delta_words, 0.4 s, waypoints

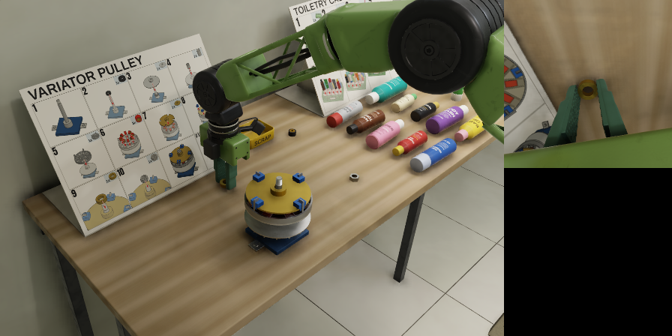R -57 692 915, 0 100 0, 67 0 -74, 25. Base. Camera 1495, 0 58 82, 100 0 0

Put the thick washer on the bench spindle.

R right 48 up 134 near 69 tipaway 0 close 9 B500500500
